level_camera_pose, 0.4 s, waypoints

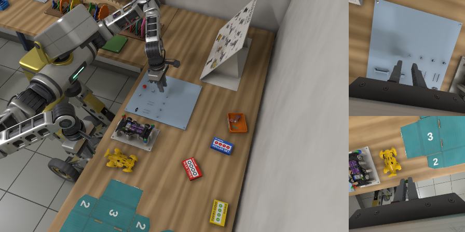R -245 889 459, 19 98 -7, -35 0 -94, 8. L -1 971 847, 20 98 -8, -34 0 -94, 26. Base. Camera 1034, 4 82 58, 100 -5 0
R439722365519598493465500406008 L500743462520598492466500406026 B500500500

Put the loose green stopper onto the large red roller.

R439722365519598493465500406000 L480744470502600499466500406026
